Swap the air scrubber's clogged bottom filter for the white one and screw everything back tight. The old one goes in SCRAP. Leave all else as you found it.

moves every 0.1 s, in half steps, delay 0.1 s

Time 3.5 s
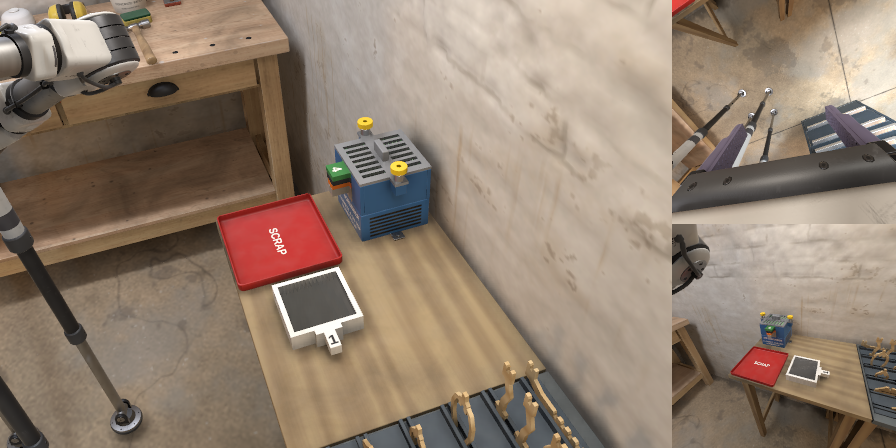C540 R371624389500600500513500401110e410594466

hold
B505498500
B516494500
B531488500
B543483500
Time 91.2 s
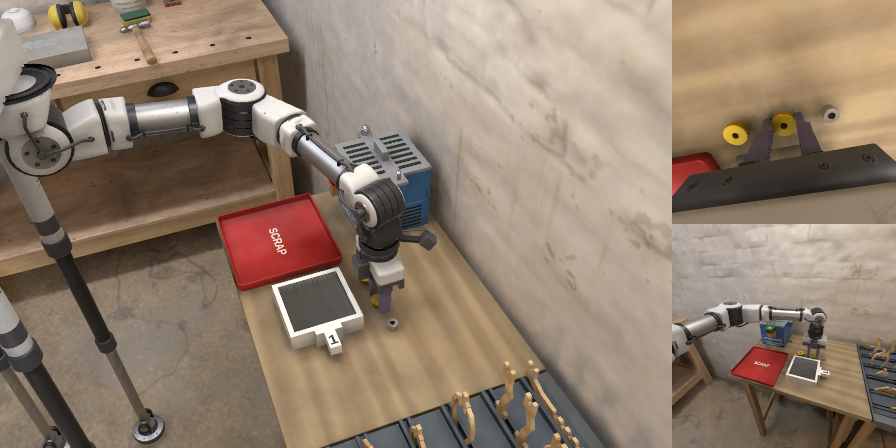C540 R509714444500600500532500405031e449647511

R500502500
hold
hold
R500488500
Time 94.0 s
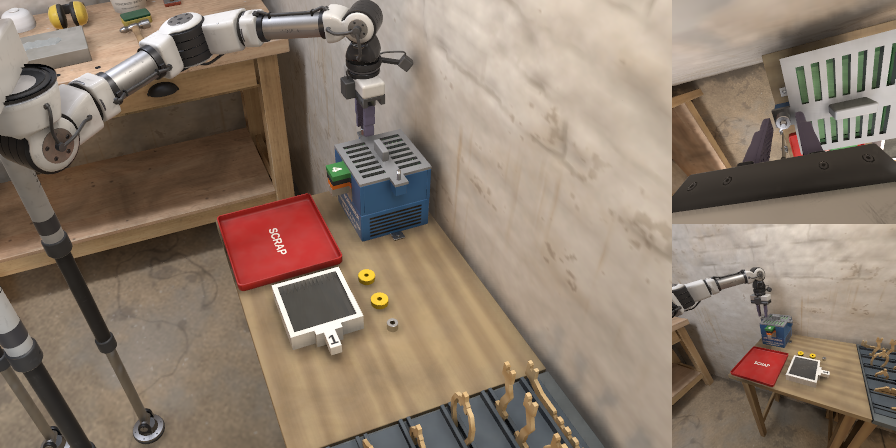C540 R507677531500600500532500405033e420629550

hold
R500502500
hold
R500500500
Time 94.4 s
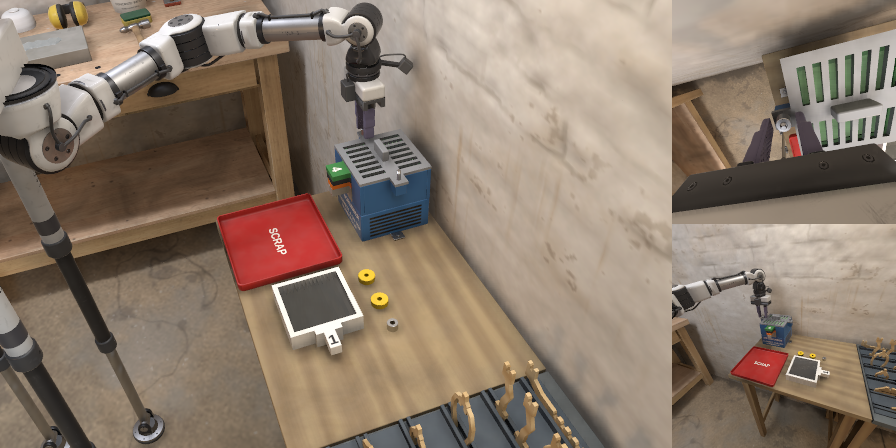C540 R507677531500600500532500405033e419630550

hold
hold
R500500500500500500476
hold
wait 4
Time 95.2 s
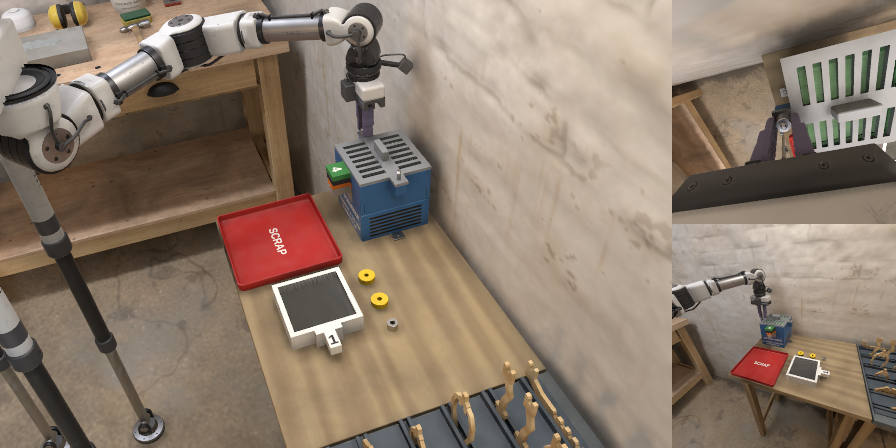C540 R507677531500600500532500405019e419630550

R500488500
R500466500
R499442493
R495428480e503462492
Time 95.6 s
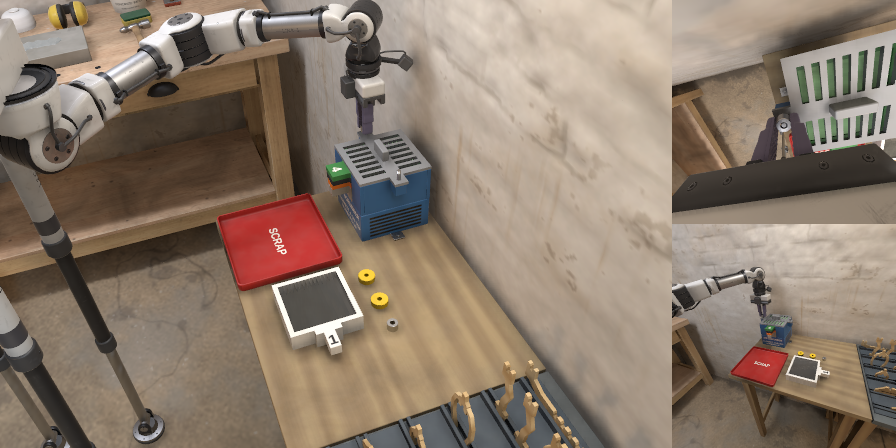C540 R507672531500600500532500405019e420627550

R488442453e502466493
R479480423e500486497
R474516403e503506500
R474534398e509516497
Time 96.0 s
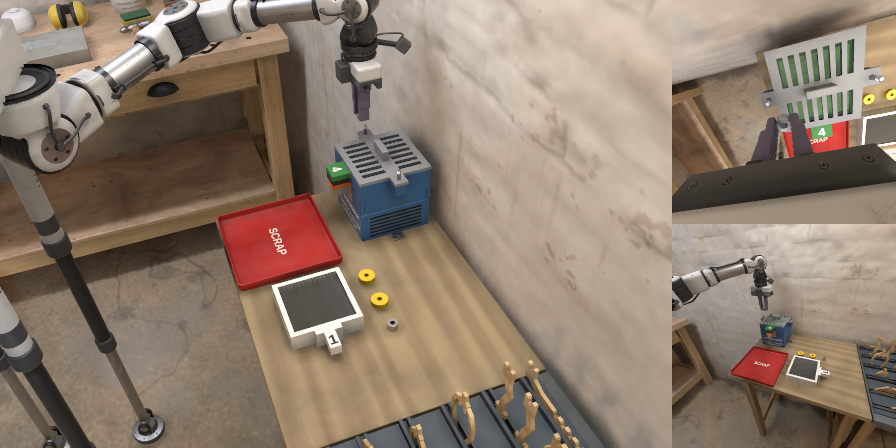C540 R504664519500600501532501405019e420623549

R473540396e513518493
R473542396e517518489
R473542396e522518485
R473542396e527518479
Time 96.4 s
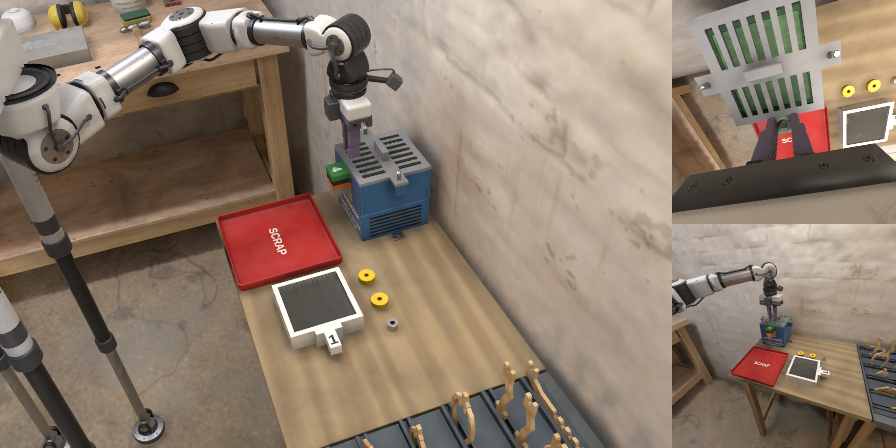C540 R498672497500600501532501405019e424627546

R474540395e529514475
R473538396
R473538396
R471538395
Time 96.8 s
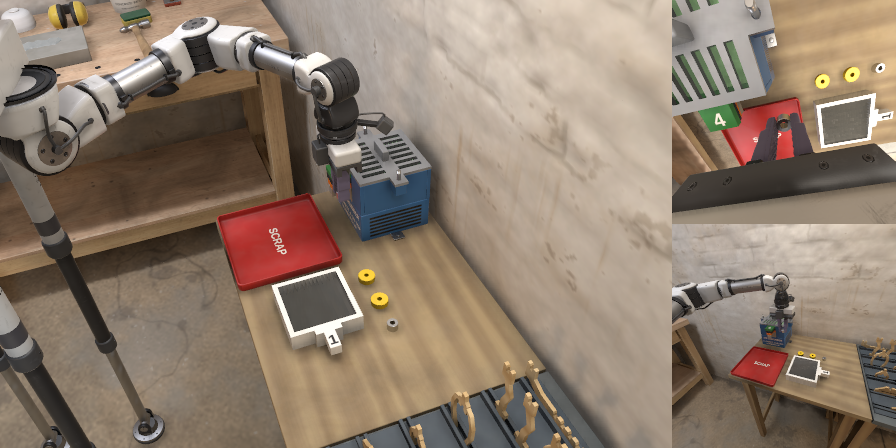C540 R492681475500600500532501405019e431630540

R471538395e541516456
R473538396e541512450
R473538396e542514443
R473540396e542518437
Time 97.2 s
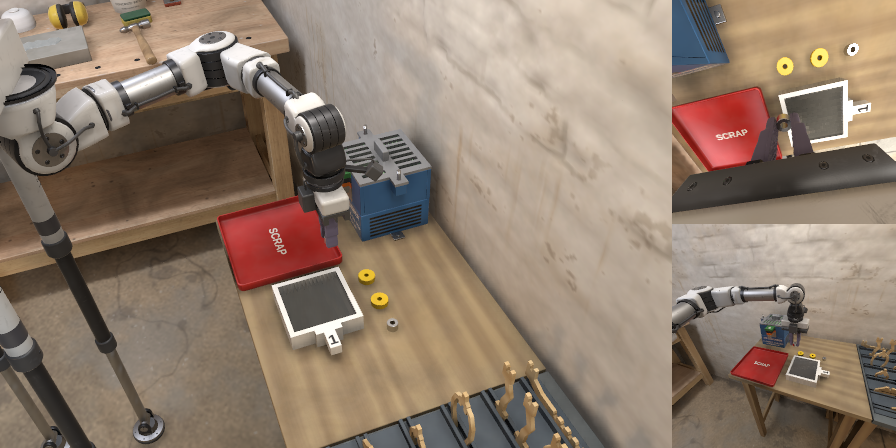C540 R486689453499600500532500405019e440633529

R473538396e541518433
R471538395499500499500e538518430
R471538395
R473540396
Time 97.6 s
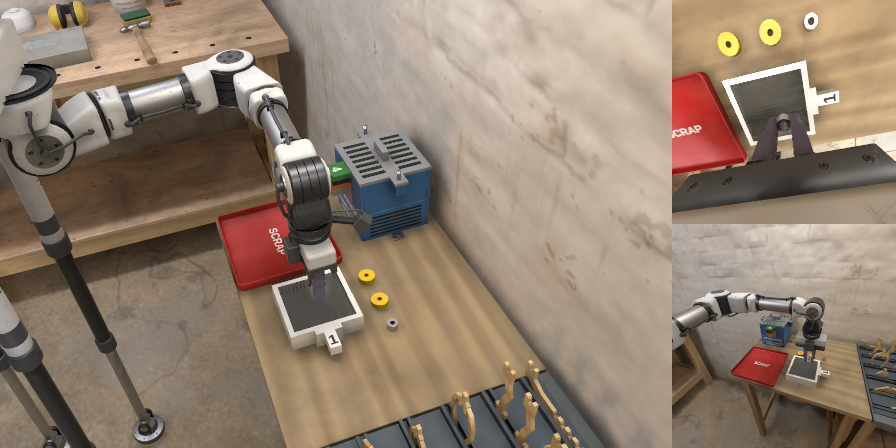C540 R479698428500600500532500405019e449637513

R474542398
R473544399e525520413
R476546415
R483548439
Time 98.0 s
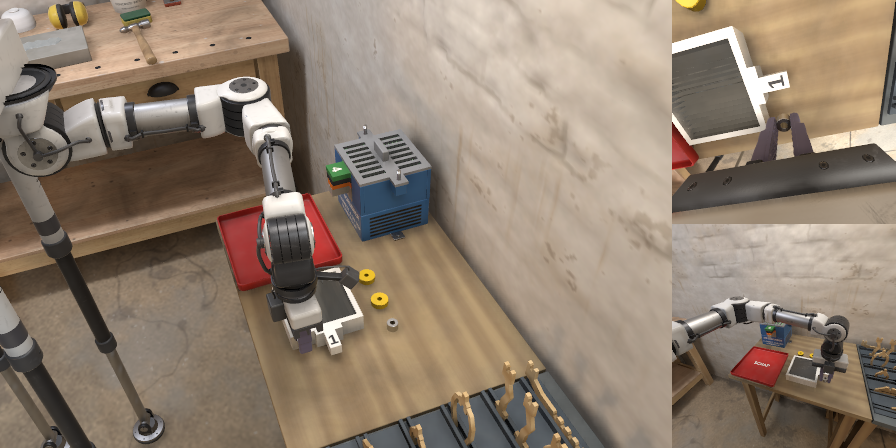C540 R474708407500600500532500405019e454642496

R491544467
R499528487
R500514497500500500500
hold
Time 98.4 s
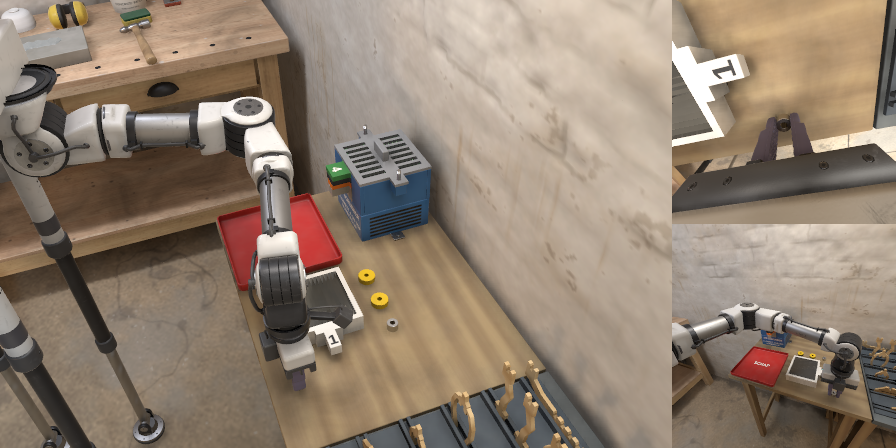C540 R473714403500600500532500405019e454647491

hold
R499502501500500500514
hold
hold
hold
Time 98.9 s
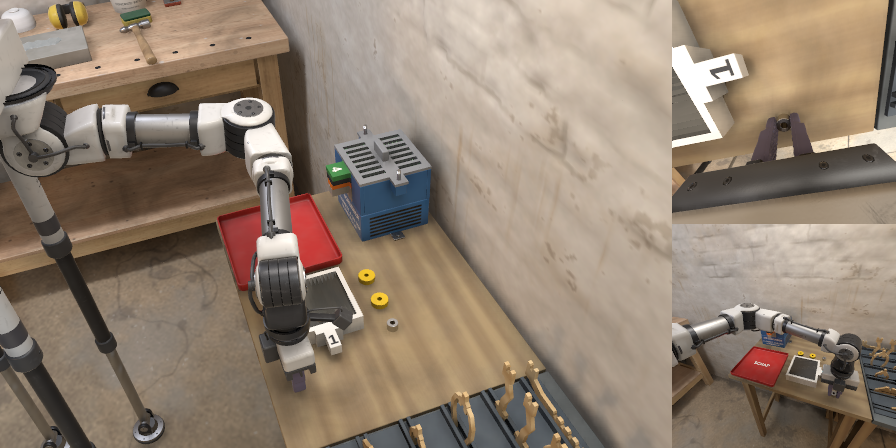C540 R472715403500600500532500405033e454647491

hold
hold
R500488500
R500466500
R507446516e500468514
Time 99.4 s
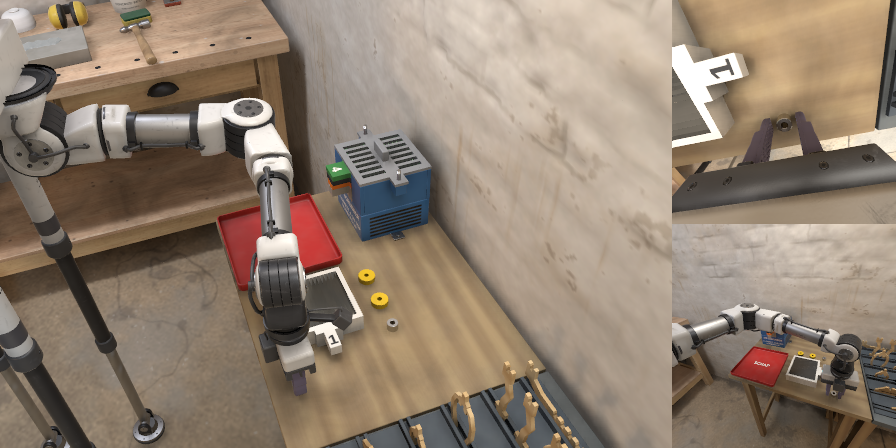C540 R472713403500600500532500405033e454645492

R519436543e495460538
R528440570500500500529e489464561
R533450587e483474575
R537458597e477478580
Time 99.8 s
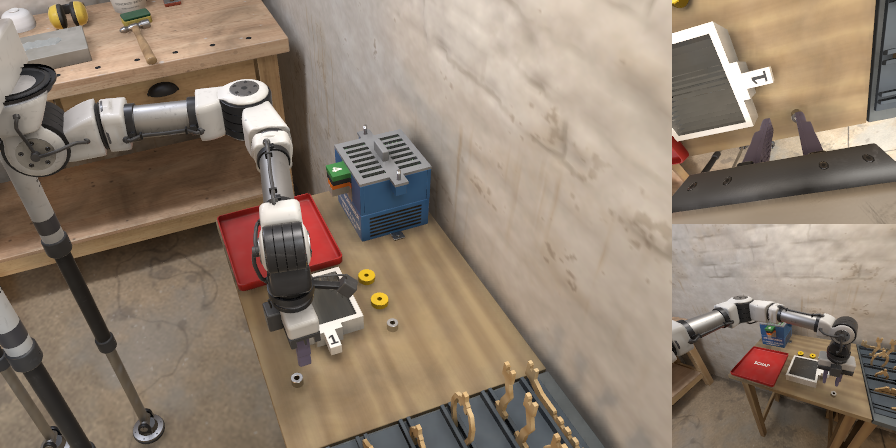C540 R477700413501600500532500405035e452638503

R539460601e474480577
R539460601e470478573
R539462601
R540462600
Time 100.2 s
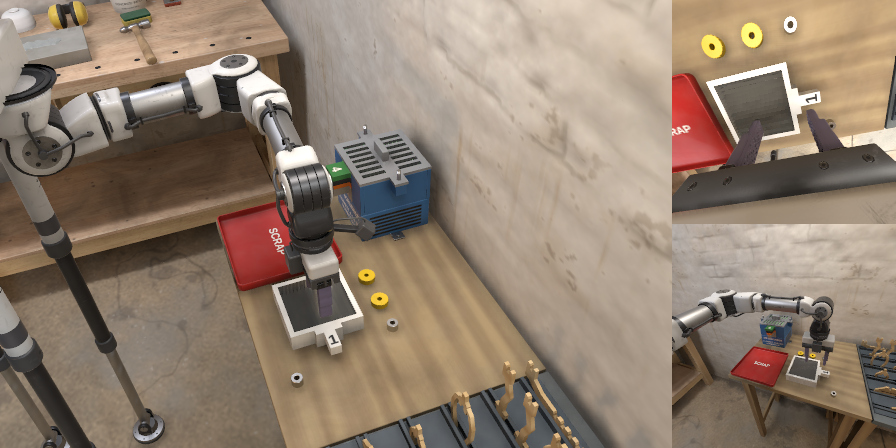C540 R485692435500600500532500405062e446634519

R539462598
R537462600e468480553
R539464601e468478547
R539462601e469478540
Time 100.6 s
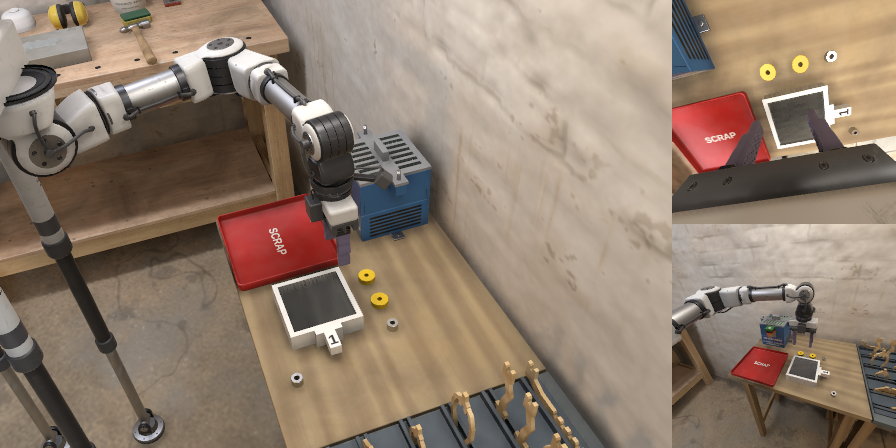C540 R494683459500600500532500405062e439630530

R539462601
R539462598
R537462600
R539460598e481480521
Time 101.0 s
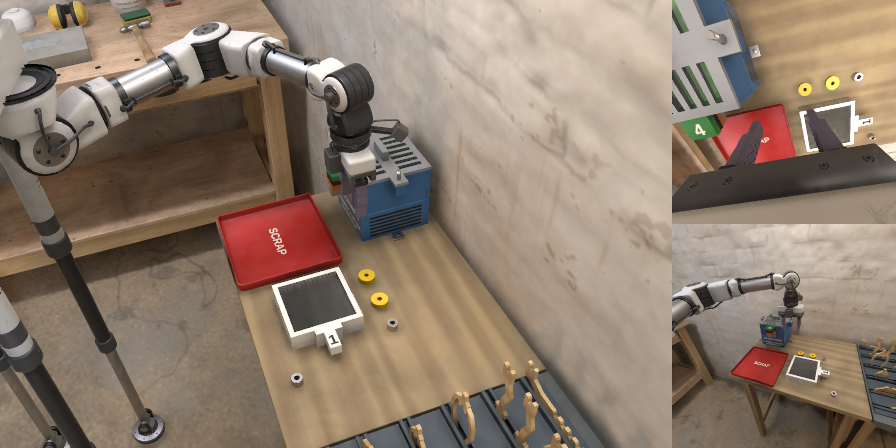C540 R501676477500600500532500405062e433628537

R539458598e481474515
R539460598
R537466600
R532488588
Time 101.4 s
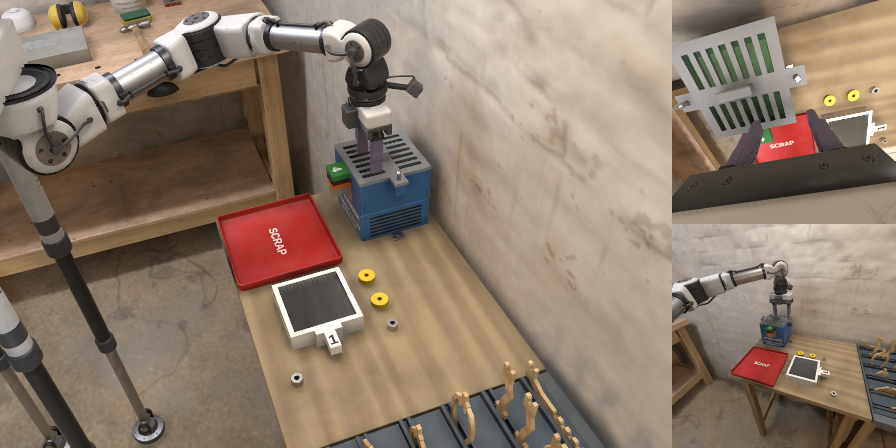C540 R510667498500600500532500405062e430624540

R524522566
R515548539e498518507
R507554516
R503542503
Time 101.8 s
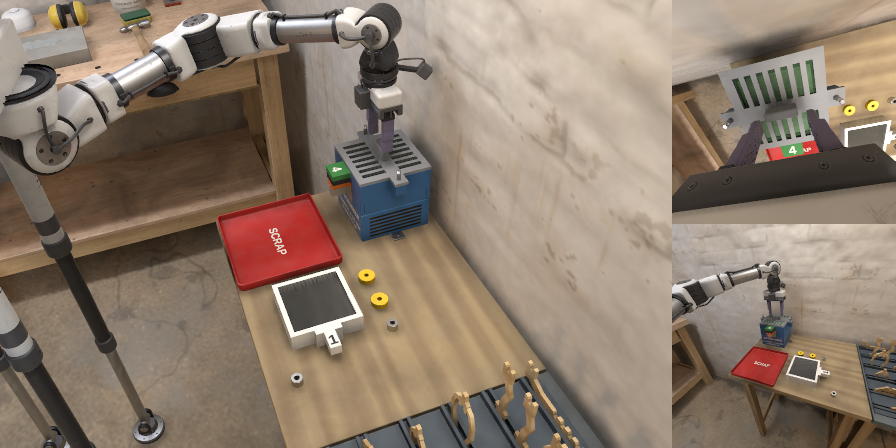C540 R514672510500600500532500405062e430627541

R501524499
R500510497
hold
hold
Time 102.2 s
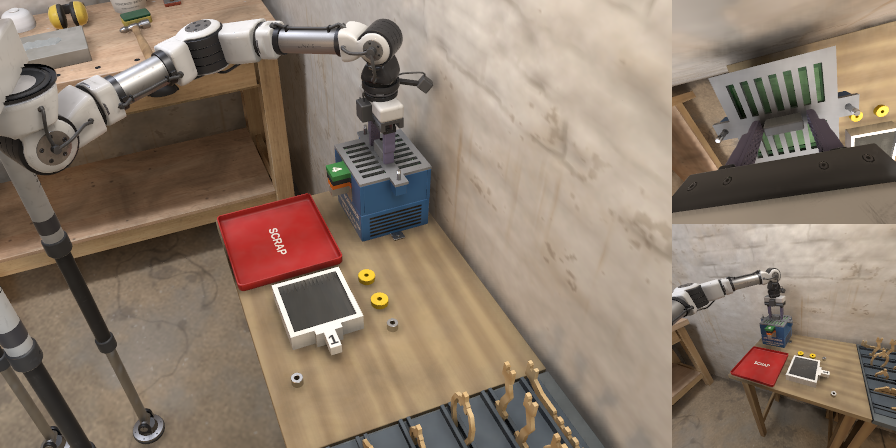C540 R515677510500600500532500405062e430629541

hold
hold
hold
R500500500500500500475
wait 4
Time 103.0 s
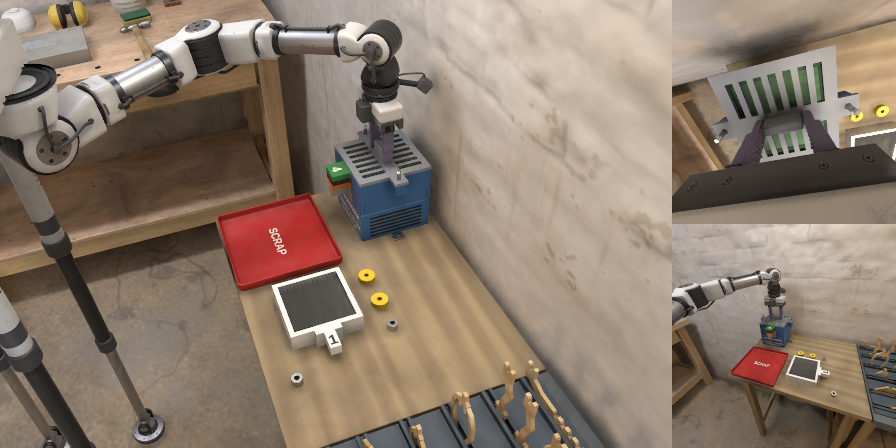C540 R514677510500600500532500405049e430629541

R500500500
R500488500
R500468500
R500440497
R503416492e506454483
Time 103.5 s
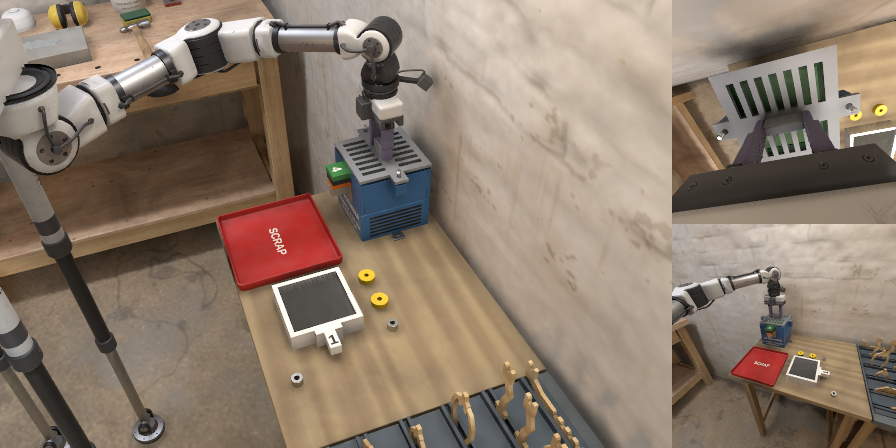C540 R514672510500600500532500405049e430626541

R511414473e516450471
R520434445e529464455
R529470420e541482444
R533502407e547498439
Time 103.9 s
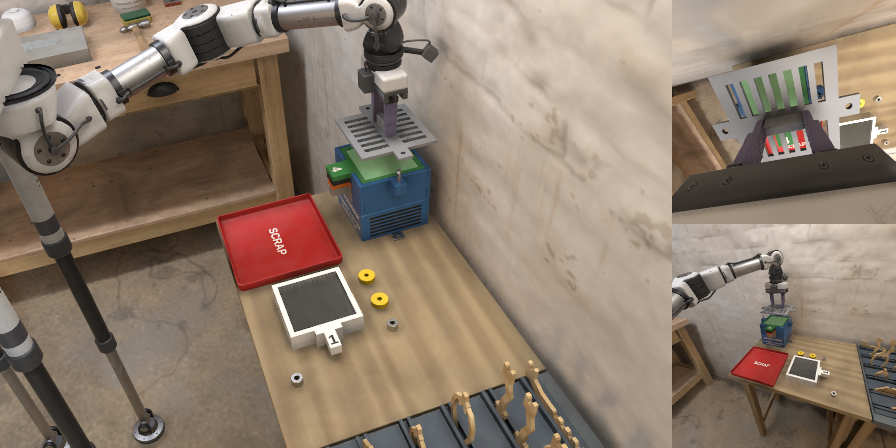C540 R517657502500600500532500405049e436619532

R535520403e547510436
R535526400e545512432
R535528400e543508426
R535528400
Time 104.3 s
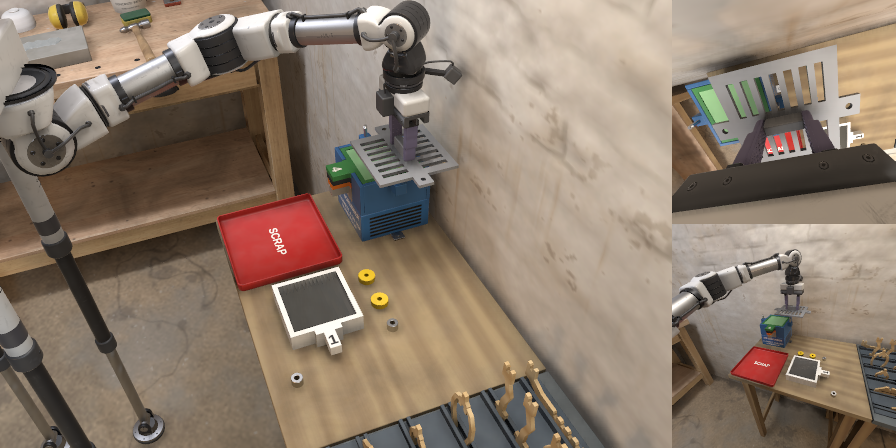C540 R525661482500600500532500405049e445621517

R533536405
R532544412500500500500
R527562430
R517584454e515538466
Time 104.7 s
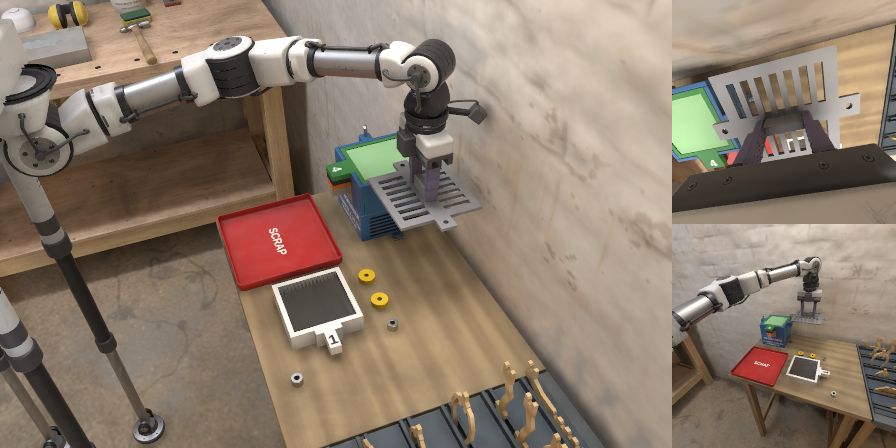C540 R532670462500600500532500405049e452626500

R508600479e507546493
R503606492e501548504
R500608497
R500606500
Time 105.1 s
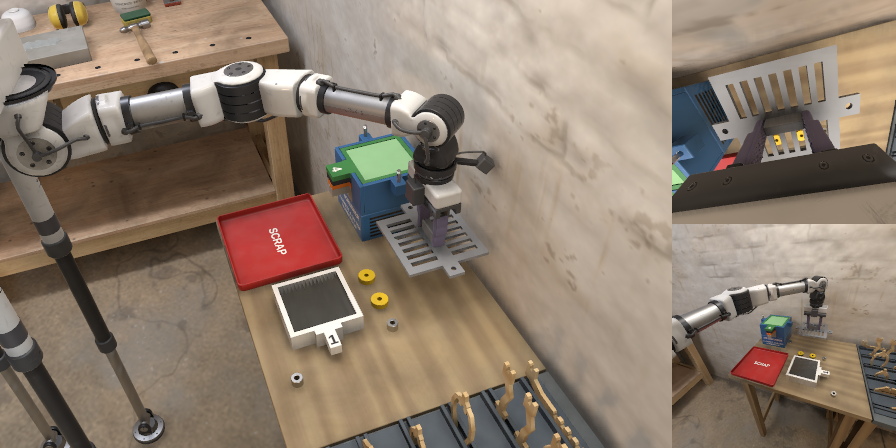C540 R533691457500600500532500405049e453636500

R499594499
R500576500
R500552500
R499532501
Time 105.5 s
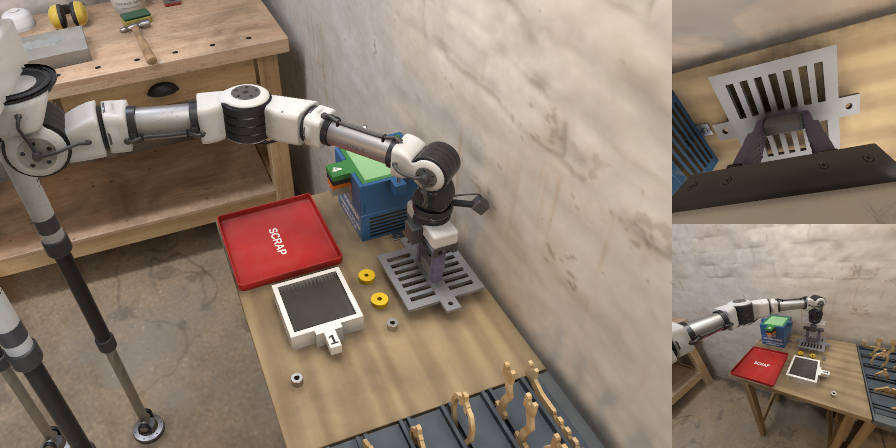C540 R533711457500600500532500405049e453646499

R500514500
hold
hold
R500500500
